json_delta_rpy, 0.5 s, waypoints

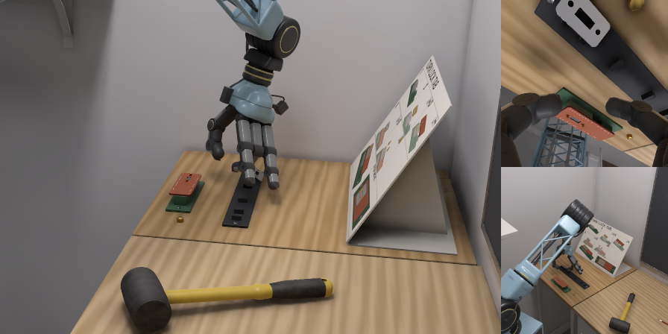R 707 166 53, -31 -5 -95, 37 -93 -7, 49, tips 0 -37 159, 30 122 159, 0 35 161, -30 123 159. Camera 405 -1407 604, 21 92 -33, 98 -20 4

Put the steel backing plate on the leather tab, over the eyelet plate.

{"arm": {"position": {"x": 54.1, "y": 24.5, "z": -6.8}, "rotation": {"roll": -9.3, "pitch": 9.1, "yaw": -33.9}, "thumb": {"thumb_x": 0.0, "thumb_y": 0.1, "thumb_z": 0.2}, "index": {"index_x": 0.0, "index_y": 2.9, "index_z": -2.8}, "middle": {"middle_x": 0.0, "middle_y": -0.5, "middle_z": -0.4}, "ring": {"ring_x": 0.0, "ring_y": 2.8, "ring_z": -2.8}}}
